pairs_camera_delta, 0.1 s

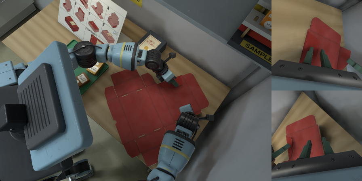R 263 110 977, 33 -7 94, 36 93 -5, 36. L 201 -39 1069, 59 48 65, 36 56 -74, 25. Base. Camera 1003, 3 -37 -93

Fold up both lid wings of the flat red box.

R: position x=-4 y=-11 z=+8 rotation rx=+3.8 ry=-1.2 rz=+0.6 grip=-10 | L: position x=+0 y=+4 z=+9 rotation rx=-0.3 ry=-0.5 rz=+0.3 grip=+1 | base forward=+0 left=+0 turn_left=+0.0
